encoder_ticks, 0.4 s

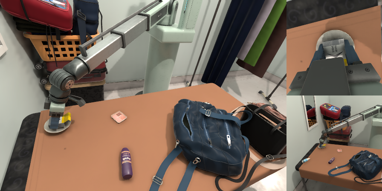R joints -41 76 236 227 -14 -62 46, 833 606 42, 33 -1 -94, 0 -100 0, 52. Camera 664 1144 548, -34 -73 -59, -93 35 10
1587,2913,236,227,1884,1342,2569,52

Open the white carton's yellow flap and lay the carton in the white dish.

1586,2909,236,228,1881,1349,2573,64
